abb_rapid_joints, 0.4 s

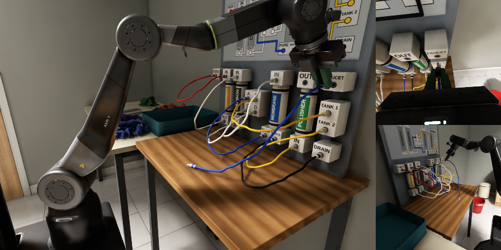R joints 24 38 32 16 74 -24, 710 -300 1109, 63 0 -78, 0 -100 0, 12. Torso joints 273. Base. Camera 90 -628 1171, 47 83 -29, 87 -50 -1
MoveAbsJ [24.5,37.9,31.8,15.9,74.3,-24.0], vmax, fine, tool0;
g_MoveTo 11.9;
Set_torso [273.5];
Set_base [0.0,0.0,0.0];

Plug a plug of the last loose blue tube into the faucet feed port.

MoveAbsJ [24.1,39.4,29.5,15.6,74.9,-23.2], vmax, fine, tool0;
g_MoveTo 0.0;
Set_base [0.1,0.0,0.0];
